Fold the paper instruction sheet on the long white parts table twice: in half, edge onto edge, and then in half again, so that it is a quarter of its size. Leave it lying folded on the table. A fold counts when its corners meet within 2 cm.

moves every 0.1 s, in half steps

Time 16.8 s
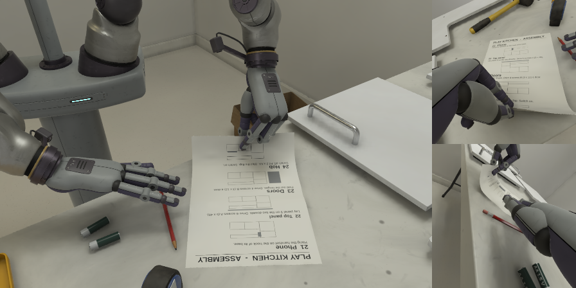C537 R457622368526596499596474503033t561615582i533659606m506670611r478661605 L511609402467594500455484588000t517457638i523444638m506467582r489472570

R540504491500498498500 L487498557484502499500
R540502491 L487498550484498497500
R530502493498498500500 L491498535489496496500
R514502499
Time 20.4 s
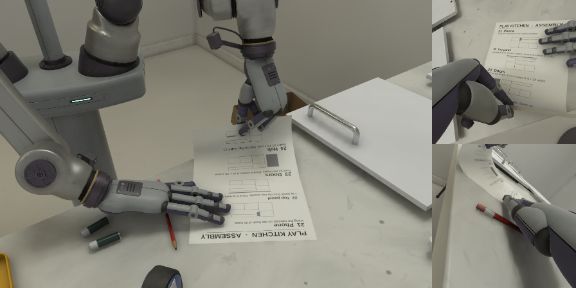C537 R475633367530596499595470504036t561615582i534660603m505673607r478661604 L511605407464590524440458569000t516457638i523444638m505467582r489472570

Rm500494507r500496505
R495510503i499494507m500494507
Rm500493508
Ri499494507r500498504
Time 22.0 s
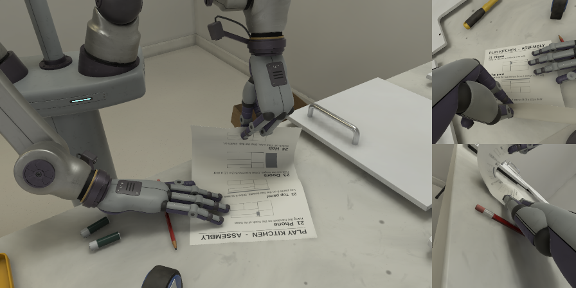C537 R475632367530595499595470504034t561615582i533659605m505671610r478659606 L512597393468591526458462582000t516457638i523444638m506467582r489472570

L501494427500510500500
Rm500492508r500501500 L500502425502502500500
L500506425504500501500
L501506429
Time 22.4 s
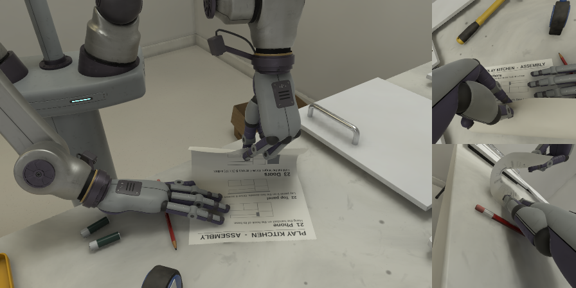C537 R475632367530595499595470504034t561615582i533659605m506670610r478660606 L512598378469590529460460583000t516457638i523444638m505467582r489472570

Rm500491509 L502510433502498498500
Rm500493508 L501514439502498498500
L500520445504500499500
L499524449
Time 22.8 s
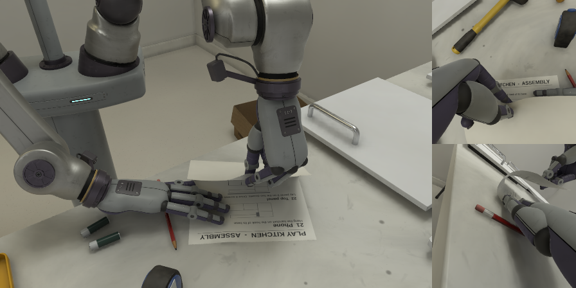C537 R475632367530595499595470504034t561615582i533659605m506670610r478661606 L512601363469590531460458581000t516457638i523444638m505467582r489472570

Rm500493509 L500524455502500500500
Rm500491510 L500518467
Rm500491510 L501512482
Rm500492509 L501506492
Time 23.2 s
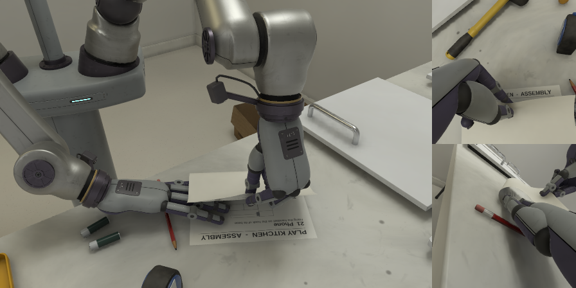C537 R475632367531595499595470504033t561615582i533658606m506670610r478661606 L512604357469589532460457581000t516457638i523444638m505467582r489472570

Rm500491509
hold
Ri499496505m500491510
hold
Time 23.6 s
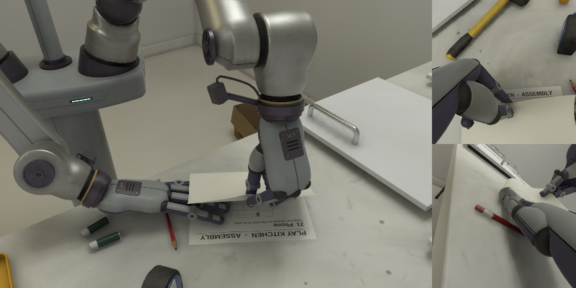C537 R475632367531595499595470504033t561615582i533659606m506670610r478661606 L512604357469590532460457581000t516457638i523444638m505467582r489472570

hold
R497512506
R497498504501500504500
R499486504500500498500
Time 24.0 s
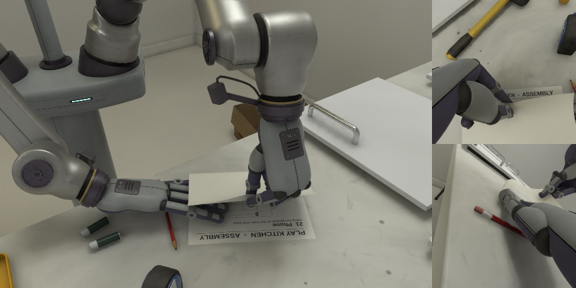C537 R475631367532595499595468504030t561615582i533655609m505667615r478661606 L512605357469590532460457581000t516457638i523444638m506467582r489472570

R501484504501500496500
R501486504501500496500i500503497m500498502
R492492499499500494500i500504495m500505494
R476498498m500507492
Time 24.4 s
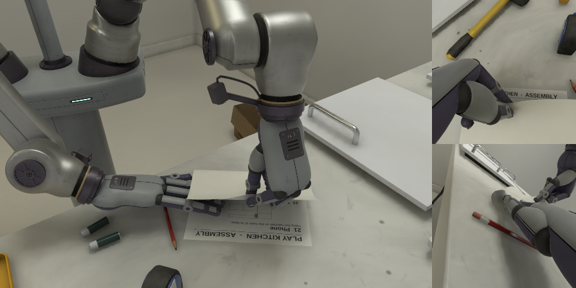C537 R474629367536593499593464504031t561615582i533658607m505665616r478661606 L512605357469590532460457581000t516457638i523444638m505467582r489472570

R448500496498500498500i500502498m500506493
R423498496i500501498
R417498499502500502500i500501498 L498504498
R422494502503500505500m500501499 L499508494500498500500
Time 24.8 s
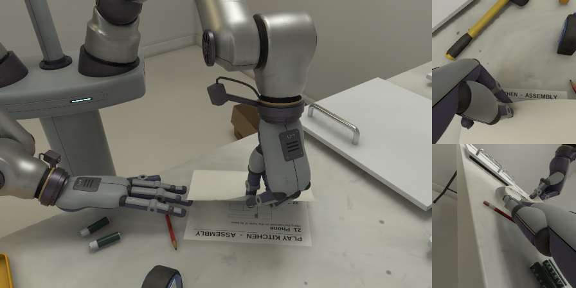C537 R458628366537593499593463504034t561615582i534660605m506669611r478661606 L512605357469590532459457581000t516457638i523444638m505467582r489472570

R437484500503500507500 L500512490498496500500
R451472499502500509500 L500514490496496499500
R465472500501500508500 L501514492496498499500
R478478500499500506500 L501510494496498499500
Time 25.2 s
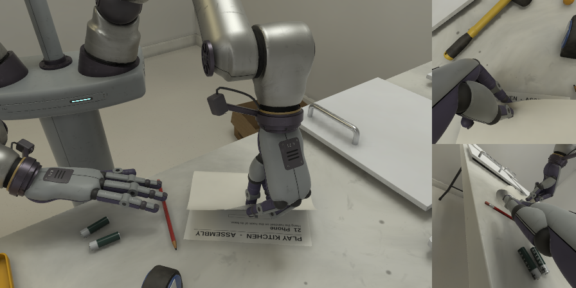C537 R448623366532595499595468503034t561615582i534660604m506670610r478661606 L512608355468590529457459581000t516457638i523444638m505467582r489472570

R492488501 L501504496
hold
hold
R500500500
R500500502 L500502500500502500500
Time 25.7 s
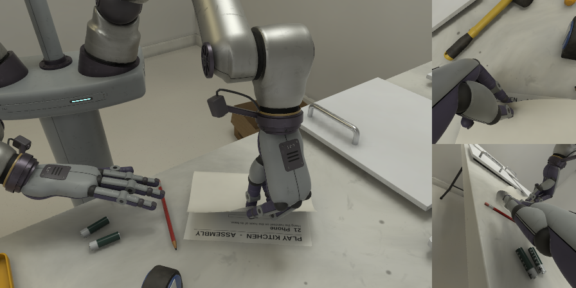C537 R447622366531595499595469504034t561615582i534660604m505670610r478661606 L512608354468591528457460581000t516457638i523444638m505467582r489472570

R502498511504504499500 L494506497496506501500t501489496i499509496m500500501r500500504
R504498521506506499500 L491514492490510500500t501494498i500504498m500498506r500499510
R507496530504508499500 L492518490484514499500t501502499i501495500m500498509r500499510
R508496534505510497500 L494520491480516498500t501500499i500498500r500498510
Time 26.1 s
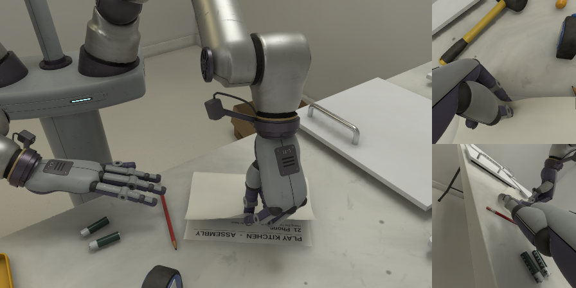C537 R448622370532595501595468498034t561615582i534660604m506670610r478661606 L511611353470592524463466586000t516456637i523442638m506466585r489472579

R509494538505510497500 L495520493472516499500t501506499i501492499m500499507r500498509
R507492540504512499500 L499522494467516500500t499503500i500497500m500499504
R508492542502512500500 L502520498467518502500t499508500i501493500m500499504
R509492540500512502500 L500514498467520502500t498504500i500497500m500499504
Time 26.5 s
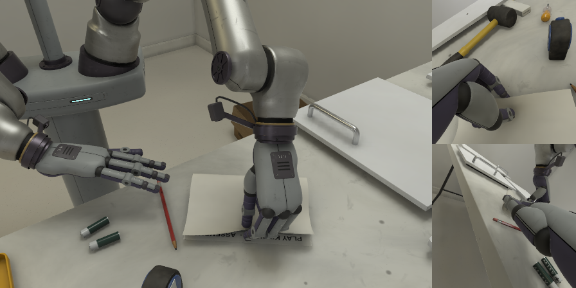C537 R450620379534594501593466489034t561615582i534660604m505670610r478661606 L510616351472596506475486596000t518461637i524436638m505465591r489470588

R507492538498510502500 L500508500465518502500t499508500i501493500m500499504
R508492536496510501500 L500506500463514501500t499502500i500498500m500499504
R507492530495508503500 L500502498471510501500t500506500i501494500m500499505
R506494523495506503500 L500504498482506499500t499503500i500498500
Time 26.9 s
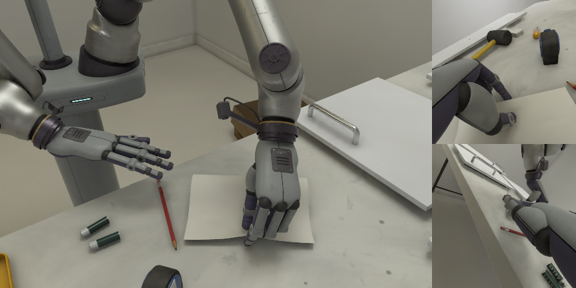C537 R451618386533594496593467483034t561615582i534660604m505670610r478661606 L510616350472595486485510598004t518468637i524430638m505464597r489470588

R503496517498506502500 L498506498490502500500t498506500i500496500
R504498511 L498506500494500501500
Lt498504500i500498500
R500500502500500502500 Lt498504501
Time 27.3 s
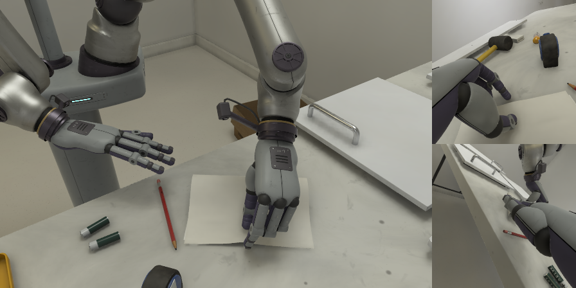C537 R452618389532594494592467481034t561615582i534660604m505670610r478661606 L510616349473594481485515598009t517471636i524427638m505464599r489470588

Lt498504501
hold
R506500499
R538500495 L498506500t497505501
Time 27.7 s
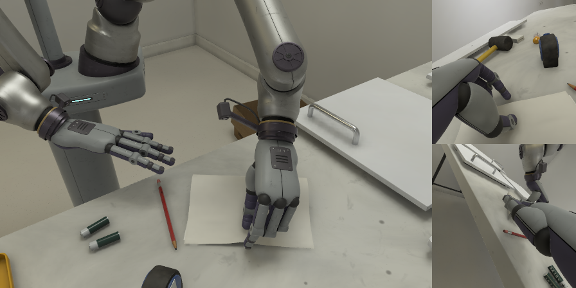C537 R452618389532595494593468481034t561615582i534660604m506670610r478661606 L510616349473594481485515598009t517471636i524426638m506464599r489470588

R573502491500500498500
R595502491
R604502489500500498500
R610502490501500496500
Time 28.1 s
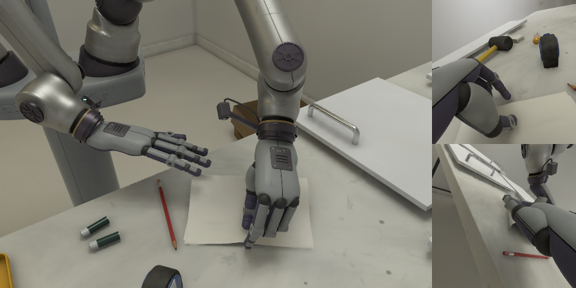C537 R471618387532595494593467480034t561615582i534660604m506670610r478660606 L510616349473594481485515598010t517471637i524426638m506464599r489470588

R609504492501502494500 Lt497505501
R609506494499504494500
R605506493497504493500
R594506495498504491500
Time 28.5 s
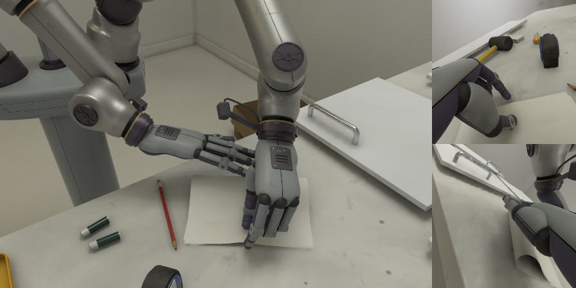C537 R495619385535593494591465479034t561615582i534660604m506670610r478660606 L510616349473594481485515598010t517471637i524426638m506464599r489470588

R582508495499504492500 Lt496505501
R562508495499504492500
R545508498497502493500 Lt496506501
R524514500
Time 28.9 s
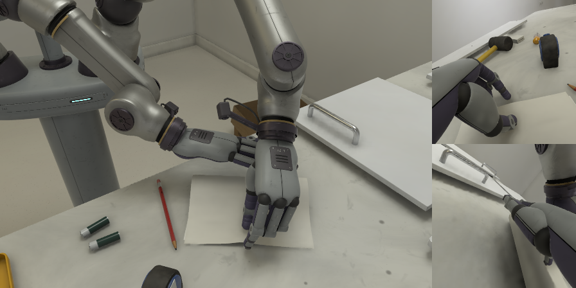C537 R510621385539592493589460477034t561615582i534660604m506670610r478660606 L510616349472594481485515598010t517471637i524426638m506464599r489470588

R510524502
R502538502
R500546502
R499546504 Lt496506500
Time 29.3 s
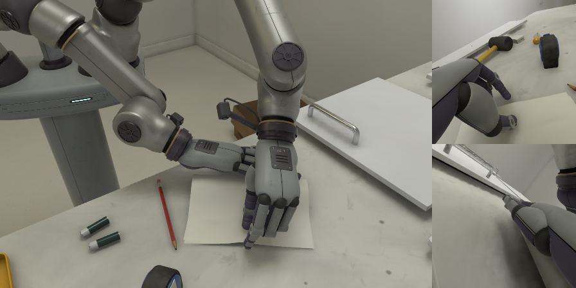C537 R511628386540592492589460477034t561615582i534660604m506670610r478660606 L510616349472594481485515598010t517471637i524426638m506464599r489470588

R501536504
R501528506
R499522506
R500512502
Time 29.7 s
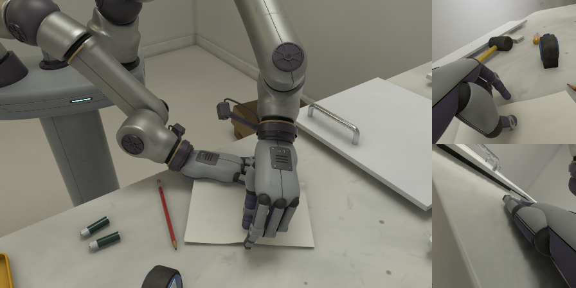C537 R511634387540591492588459477034t561615582i534660604m505671610r478661606 L510616349472594481485515598010t517472637i524426638m505464599r489470588

R500502500m500499501
R500482500500500500500
R496464499m500499502r500499501
R473466501
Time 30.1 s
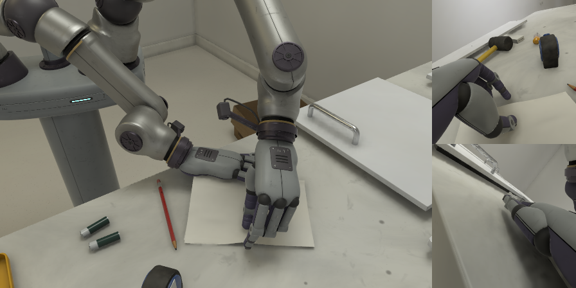C537 R510631387541591492588459477034t561615582i534660604m505670611r478660606 L510616349472594481485515598010t516472637i524426638m505464599r489470588

R444478506502498502500
R415488509501500504500 Lt496506501
R405496509m500501498
R436510506
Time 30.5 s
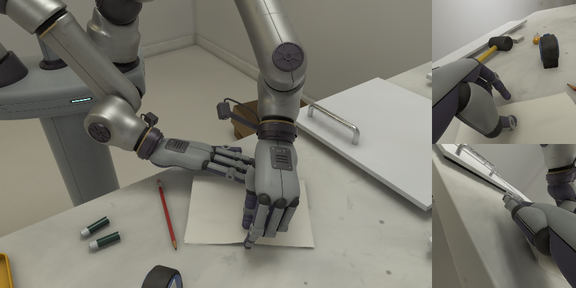C537 R497628388539592492588460477034t561615582i534660604m505670611r478660606 L510616349472594481485515598010t516472637i524426638m505464599r489470588

R477524504
R497534504502500502500
R500534500
R502520500
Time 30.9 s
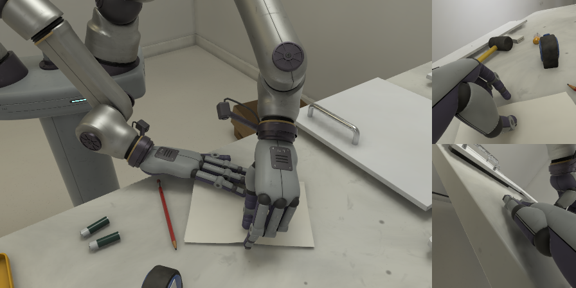C537 R491634389539592492589461476035t561615582i534660604m506671609r478660606 L510616349472594481485515598010t516472637i524426638m506464599r489470588

R502506500
R500488500
R496470499500500500500m500499501
R484468501
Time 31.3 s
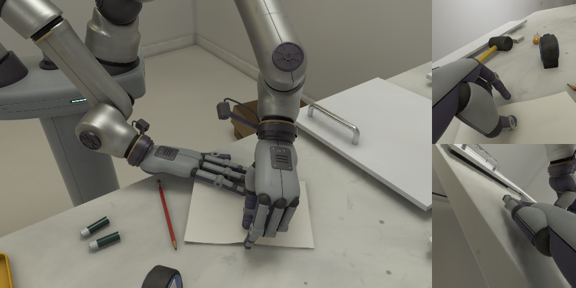C537 R491631389539592492589460476035t561615582i534660604m505671610r478660606 L510616349472594481485515598010t516472637i524426638m505464599r489470588

R460474505500502502500m500499501
R419480511502508509500 Lt497505501
R391486516504512511500 Lt497506501i500499500
R421498512501508508500 L500504502
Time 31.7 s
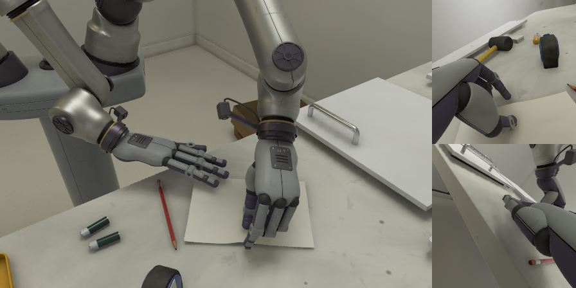C537 R475627391535593491589464471034t561615582i534660604m505670610r478660606 L510616349472594481485515598010t516472637i524426638m506464599r489470588

R462514505 L500500502t497509501i500497500
R489528502 L498478502496502499500t497511500i500496500
R498536502 L498458500494502497500t498508500i500498500
R502526502 L498464500497506495500t501502499i500497500
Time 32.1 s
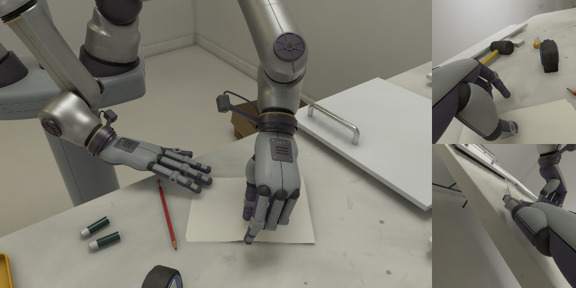C537 R470632392533594490589465470034t561615582i534660604m506670610r478660606 L510611349473594479486518597022t514482637i525422638m506464599r489470588

L498486502499510496500t502497499i500497500
R500494500 L499498506497518493500t502498500i500496500
R500482498500500500500 L501500508496530489500i500497500
R498470498498500498500m500499501 L498500510495542483500t501501500i500497500
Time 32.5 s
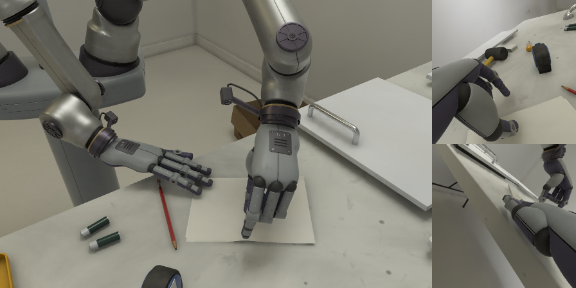C537 R470631392534594490589465470034t561615582i534660604m506671610r478660606 L510609350476595481501520598022t516480637i525418638m505464599r489470588

R494464497 L498500512496548479500t501502500
R478462488500502502500 L499500514494556479500t501503500i500498500
R457466480502504509500 L499502516492562476500i500498500
R442468473504506511500 L499504518491568474500t500503500i500497500
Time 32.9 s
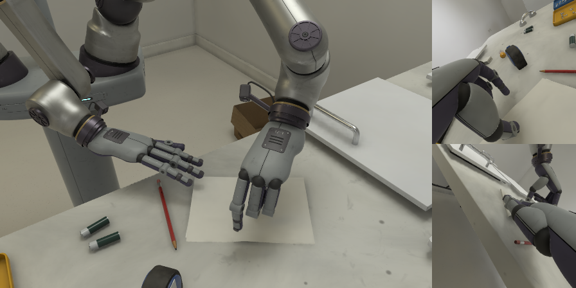C537 R465624389532594489589467469034t561615582i534660604m506670611r478660606 L510609353486598484545521587026t517482637i525416638m505464599r489470588

R434470471504506513500 L499502518489570473500i500498500
R440476475504506513500 L499504518490572476500t500503500i500497500
R451482479504506509500 L498502520490572478500
R472490487 L498504520490570480500t500503500i500497500
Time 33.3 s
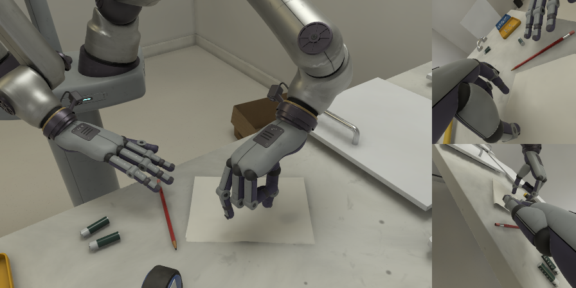C537 R452618384524597491590475464034t561615582i534660604m505670611r478660606 L510610358495598480587515548030t516485637i526413638m505464599r489470588

R489496494 L499504518491568482500
R498500498500500502500 L499506516493564484500t500503500i500498500
L499504514494556487500i500498500
L500504512496548489500t500503500i500497500
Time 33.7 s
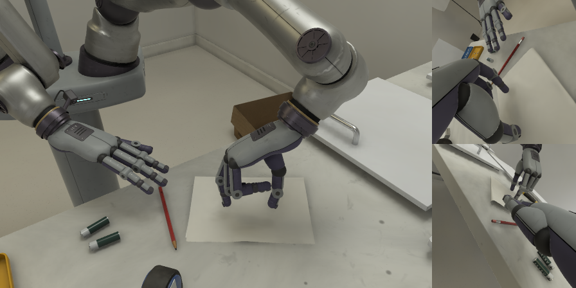C537 R450618383523597491590476464034t561615582i534660604m505670611r478660606 L510610361496597475600505501035t516488637i526410638m505464599r489470588

L498506510498540491500
L501506508499530496500t500503500i500497500
L501508506498520498500
L499516504
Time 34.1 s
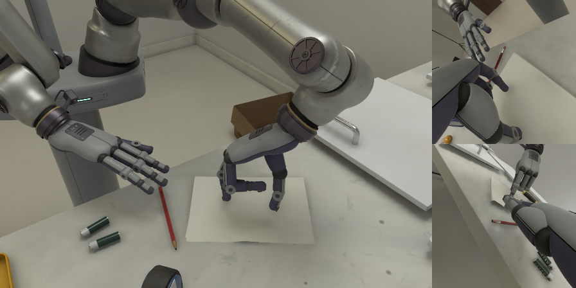C537 R450618383522597491590476464034t561615582i534660604m505670611r478660606 L510612363494596474597500477039t516491637i526407638m505464599r489470588

L498522500502502500500
L500528500
L500528500502498500500
L500518500
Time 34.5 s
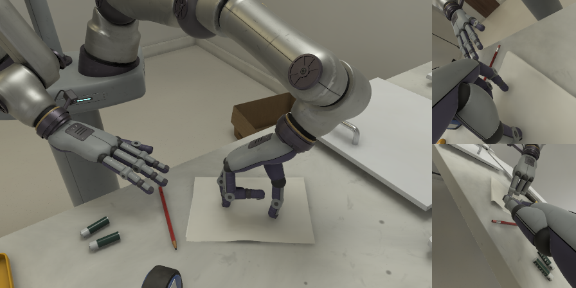C537 R450618383522597491590476464034t561615582i534660604m506670611r478660606 L510616363493597475597501476040t516492637i526407638m506464599r489470588

R500500500
hold
hold
R532504502501494496500 Li500497501
